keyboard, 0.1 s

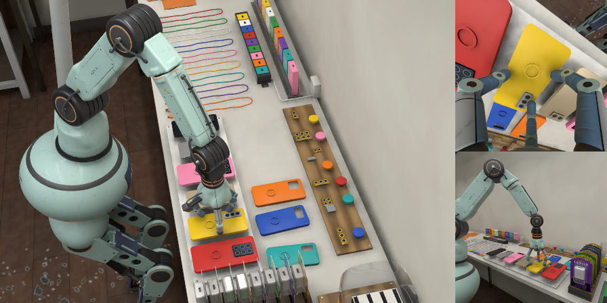R -109 1398 1109, 0 100 0, -17 0 99, 73, tips 0 -46 146, 38 22 146, -37 23 145. Base. Camera 1458, -4 72 70, 100 6 0

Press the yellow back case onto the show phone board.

> r4 z14 thumb 0 -1 0 index 2 1 0 middle -2 1 0
